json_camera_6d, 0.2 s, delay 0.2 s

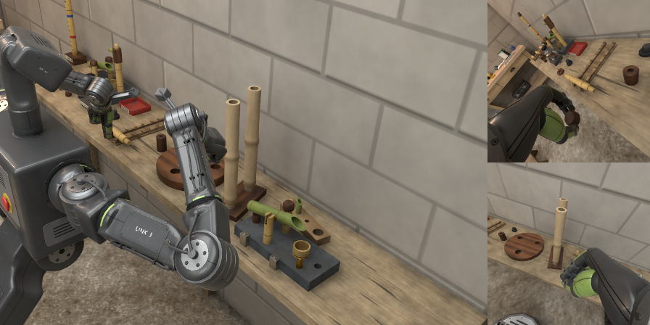R -112 -9 1251, -32 60 74, 75 -31 58, 0, tips 15 42 124, 24 50 125, 6 51 125, -10 41 60, -22 40 55. L -449 -100 1720, -3 85 53, 32 51 -80, 24, tips 15 -25 124, 24 -64 125, 6 -64 125, -11 -42 56, -22 -42 51. Base. Camera 971, 4 -85 -53
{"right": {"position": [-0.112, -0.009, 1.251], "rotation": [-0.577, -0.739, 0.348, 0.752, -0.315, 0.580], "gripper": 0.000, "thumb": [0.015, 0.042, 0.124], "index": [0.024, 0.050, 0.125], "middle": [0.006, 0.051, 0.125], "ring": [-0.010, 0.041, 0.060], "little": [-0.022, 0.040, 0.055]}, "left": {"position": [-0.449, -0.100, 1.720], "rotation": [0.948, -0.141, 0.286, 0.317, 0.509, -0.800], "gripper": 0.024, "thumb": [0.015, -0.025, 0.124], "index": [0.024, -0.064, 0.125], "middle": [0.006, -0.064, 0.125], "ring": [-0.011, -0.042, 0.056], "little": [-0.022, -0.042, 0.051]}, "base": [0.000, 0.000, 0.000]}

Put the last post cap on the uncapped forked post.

{"right": {"position": [-0.112, -0.008, 1.251], "rotation": [-0.577, -0.739, 0.347, 0.752, -0.315, 0.580], "gripper": 0.000, "thumb": [0.016, 0.045, 0.123], "index": [0.024, 0.049, 0.125], "middle": [0.006, 0.050, 0.124], "ring": [-0.010, 0.041, 0.060], "little": [-0.021, 0.040, 0.055]}, "left": {"position": [-0.449, -0.100, 1.719], "rotation": [0.948, -0.141, 0.286, 0.317, 0.510, -0.800], "gripper": 0.010, "thumb": [0.016, -0.040, 0.120], "index": [0.023, -0.057, 0.123], "middle": [0.006, -0.057, 0.122], "ring": [-0.011, -0.043, 0.056], "little": [-0.022, -0.042, 0.051]}, "base": [0.000, -0.117, 0.001]}
